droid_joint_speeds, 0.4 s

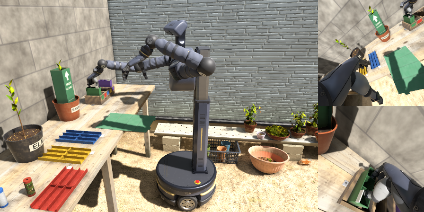R joints 74 5 -51 49 28 -78 40, 757 -92 132, -1 -2 -100, 99 -15 -1, 22, tips 15 19 125, 15 69 126, 6 45 63, -11 43 56, -22 42 51. L joints 62 119 -27 127 113 -76 21, 318 411 351, 0 0 -100, -100 0 0, 96, tips 15 12 123, 21 -106 124, 4 -106 125, -13 -107 122, -28 -104 102. Torso joints 688. Base. Camera 117 1639 688, 6 -92 -39, -100 -5 -4

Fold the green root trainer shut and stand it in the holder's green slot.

[0.01, 0.02, -0.08, -0.01, 0.06, 0.04, 0.04, 0.92, 0.000, -0.022, 0.005, -0.001, 0.020, 0.005, 0.000, 0.000, 0.000, 0.000, 0.000, 0.000, 0.000, 0.000, 0.000, -0.01, 0.00, 0.00, 0.00, -0.01, 0.00, 0.00, 0.00, 0.000, 0.000, 0.000, 0.000, 0.000, 0.000, 0.000, 0.000, 0.000, 0.000, 0.000, 0.000, 0.000, 0.000, 0.000, 0.002, 0.000, 0.000, 0.000]
